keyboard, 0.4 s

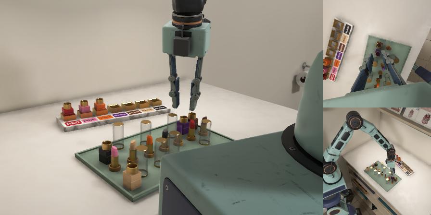R 65 234 718, 5 99 16, 95 0 -30, 30. Camera 328, 1 34 94, 100 -4 0

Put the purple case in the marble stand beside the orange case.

> f8 s1
